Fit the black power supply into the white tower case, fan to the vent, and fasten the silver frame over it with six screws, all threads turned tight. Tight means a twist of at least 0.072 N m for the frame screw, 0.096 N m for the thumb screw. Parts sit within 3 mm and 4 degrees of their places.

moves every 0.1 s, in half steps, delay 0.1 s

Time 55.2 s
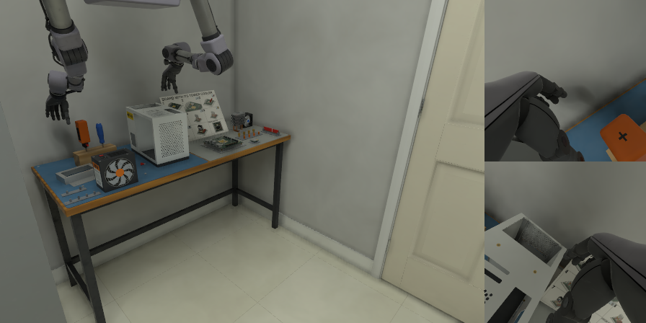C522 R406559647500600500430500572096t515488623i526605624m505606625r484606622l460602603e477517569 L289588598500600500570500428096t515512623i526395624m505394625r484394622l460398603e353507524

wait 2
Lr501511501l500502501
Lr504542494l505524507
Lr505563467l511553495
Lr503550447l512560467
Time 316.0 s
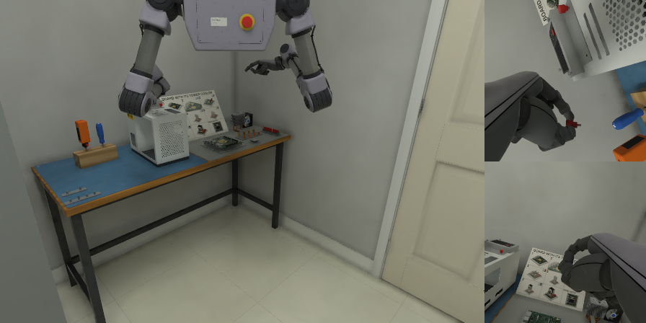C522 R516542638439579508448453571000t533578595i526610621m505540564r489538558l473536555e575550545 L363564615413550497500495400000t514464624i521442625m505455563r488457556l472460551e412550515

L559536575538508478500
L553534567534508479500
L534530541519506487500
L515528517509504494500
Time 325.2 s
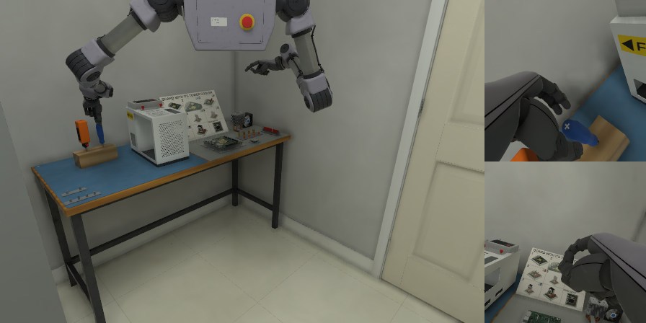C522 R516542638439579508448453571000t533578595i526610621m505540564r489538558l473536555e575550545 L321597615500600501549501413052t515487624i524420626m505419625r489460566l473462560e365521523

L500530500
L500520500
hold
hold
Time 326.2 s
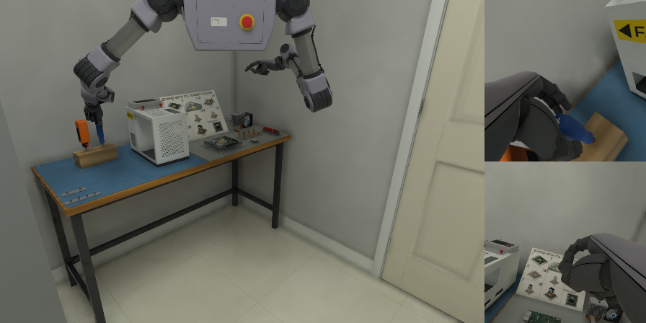C522 R516542638439579508448453571000t533578595i526610621m505540564r489538558l473536555e575550546 L322601616500600501549501413044t515483624i523424626m505424625r489460566l473462560e368525525

Lt500496500i499506500m500505500
Lt500496500i499506500m500505500
Lt500496500i499506500m500505500
Lt500496500i499506500m500505500
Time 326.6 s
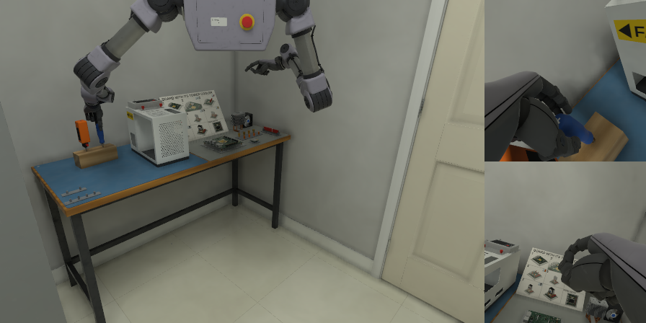C522 R516542638439579508448453571000t533578595i526610621m505540564r489538558l473536555e575550546 L322601615500600501549501413031t515478624i522432626m505430625r489460566l473462560e368525525

Lt500496500i499506500m500505500
Lt500496500i499506500m500505500
Lt500496500i499506500m500505500
Lt500498500i499507500m500505500
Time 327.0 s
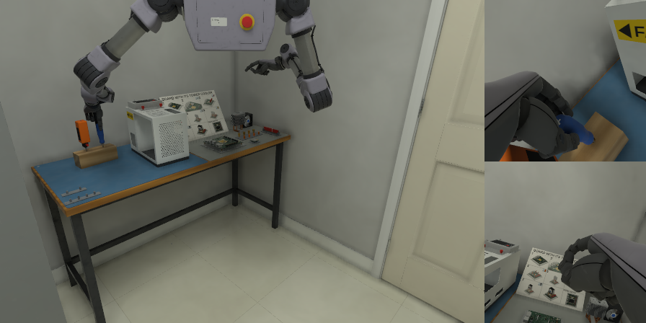C522 R516542638439579508448453571000t533578595i526610621m505540564r489538558l473536555e575550546 L322601616500600501549501413023t515475625i522438626m505435626r489460566l473462560e368525525

Lt500493499i500504499m500503499
Lt502479494i499509496m500508496r500500498l500500498
Lt503467487i499515493m500513493r500500497
Lt504465485i499517492m500515492r500500497l500500497
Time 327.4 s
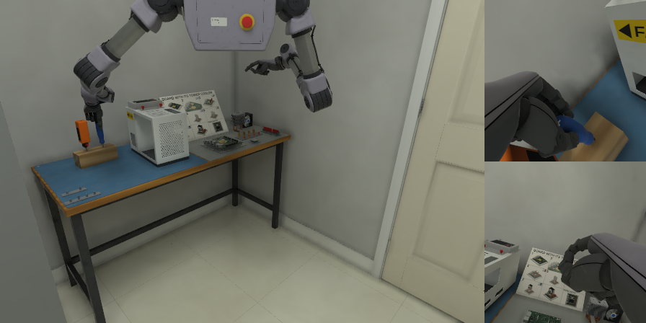C522 R516542638439579508448453571000t533578595i526610621m505540564r489538558l473536555e575550545 L322601615500600501549501413019t515473624i522440625m505437625r489460564l473462558e368525525

Lt504465486i498519493m500517493r500500497
Lm500518492r500500497l500500498
Lr500500497l500500498
Lr500500497l500500498
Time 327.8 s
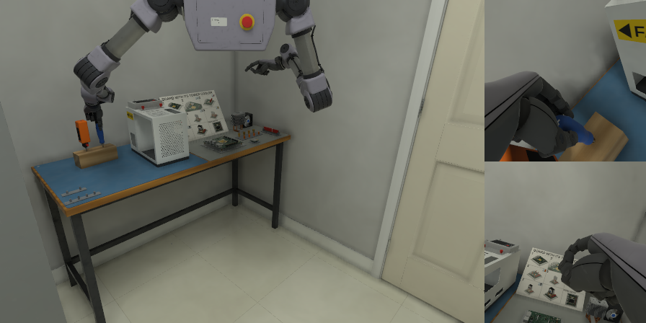C522 R516542638439579508448453571000t533578595i526610621m505540564r489538558l473536555e575550545 L322601616500600501549501413018t514472624i522441626m505437625r489460560l473462555e368525525

hold
Lr500499497l500499498
hold
L499498498
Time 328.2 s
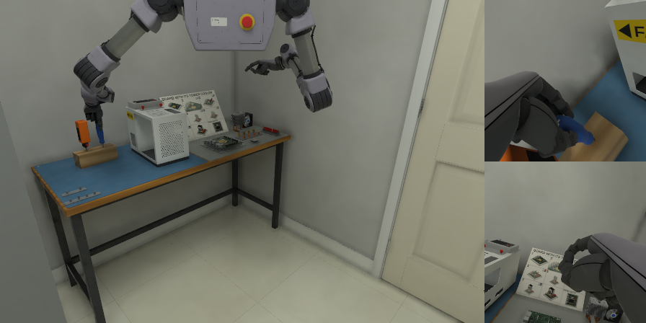C522 R516542638439579508448453571000t533578595i526610621m505540564r489538558l473536555e575550545 L322601616500600501549501413018t514472624i522441626m505437625r488459557l473461553e368525525

L500492500m500517492r500499499l500499498
L500484500
L498472501
L498464499
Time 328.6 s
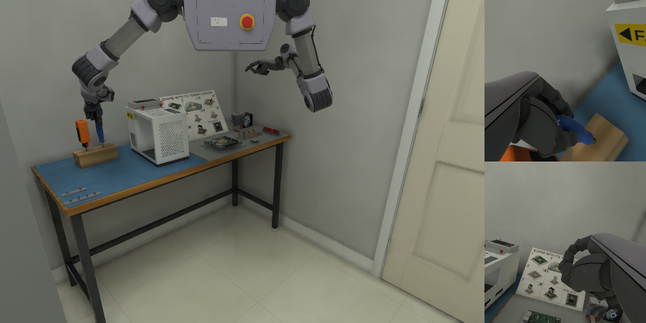C522 R516542638439579508448453571000t533578595i526610621m505540564r489538558l473536555e575550546 L322598615500600501549501413018t514472624i522441626m505437625r488458556l472461552e366523524

L498454501
L500448500
L500444500
L500446500
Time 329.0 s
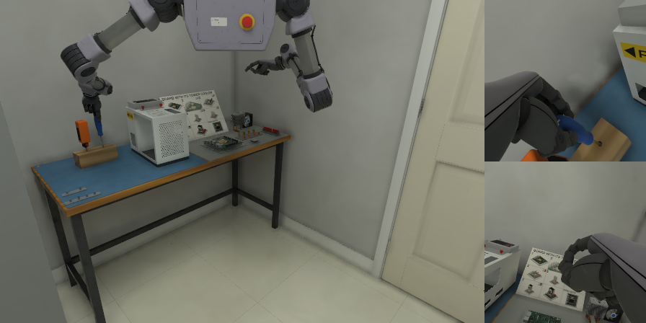C522 R516542638439579508448453571000t533578595i526610621m505540564r489538558l473536555e575550546 L321588615500600502549501413018t514472624i522441626m505437625r488458556l472461551e359511521

L500456500
L500470500t506466485r500499500l500499499
L500484500
L502490499
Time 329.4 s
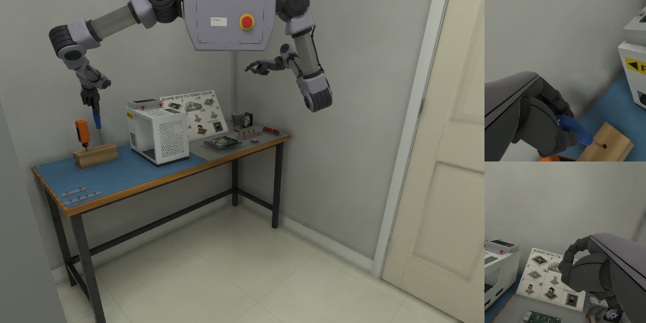C522 R516542638439579508448453571000t533578595i526610621m505540564r489538558l473536555e575550545 L321581615500600501549501413018t515472624i522440626m505437625r488457556l472460551e353500521

hold
L500498500
hold
hold
hold
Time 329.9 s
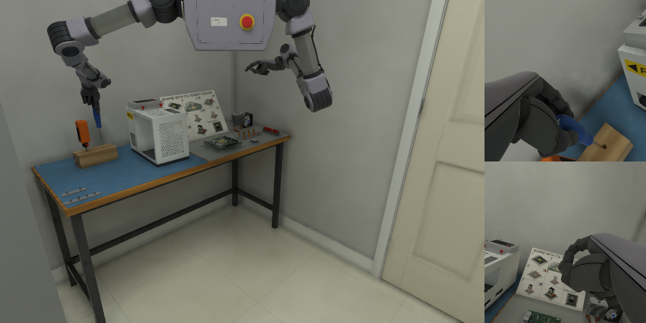C522 R516542638439579508448453571000t533578595i526610621m505540564r489538558l473536555e575550546 L322580615500600501549501413018t515472624i522440626m505437625r488457556l472460551e353498521

L506500492497494495500
L517502485495488491500
L528510474492482486500
L538520465489476480500
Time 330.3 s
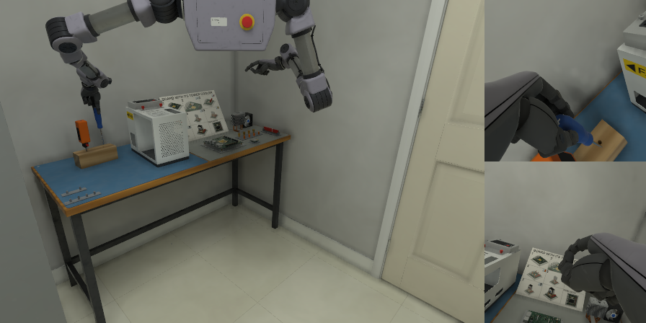C522 R515542638439579508448453571000t533578595i526610621m505540564r489538558l473536555e575550546 L326582611508600498557494418018t515472624i522440626m505437625r488457556l472460551e351494521

L550534454485468473500
L562544444482460470500
L570548436479454468500
L571546432478452471500
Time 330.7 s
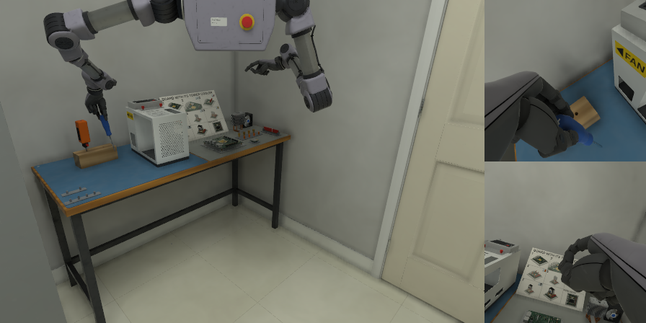C522 R516542638439579508448453571000t533578595i526610621m505540564r489538558l473536555e575550546 L340591599531595491574470440018t515472624i522440626m505437625r488457556l472460551e352494519

L574540429476452471500
L576536426476452473500
L577532424476452473500
L580530421476450473500
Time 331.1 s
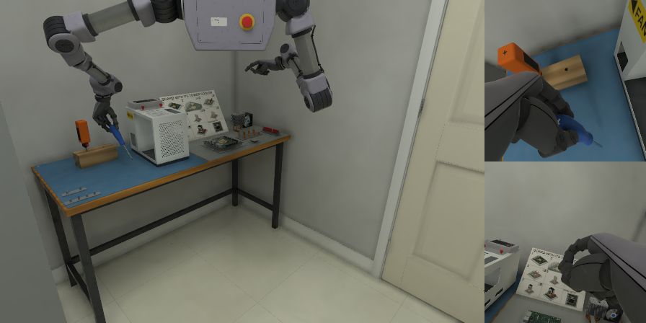C522 R516542638439579508448453571000t533578595i526610621m505540564r489538558l473536555e575550546 L357598584551585491582448474018t515472624i522440626m505437625r488457556l472460551e353495514

L581528423476452473500
L585530422476450473500
L587532423478450471500
L588534427482450470500
